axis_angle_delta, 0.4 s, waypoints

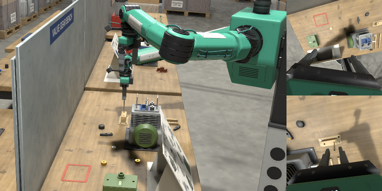R 734 -83 135, -1 0 -100, 39 -92 0, 29. L 500 386 464, 1 -1 -100, 0 -100 1, 110. Base. Camera -214 1908 933, 36 -87 -34, -91 -41 6

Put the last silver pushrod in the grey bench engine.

right position: 0.0 -0.1 -1.8; rotation: -0.72 -0.68 -0.13 0.5
left position: -0.1 -0.1 0.1; rotation: 0.92 0.32 -0.22 0.1
base: 0.0 0.0 0.0
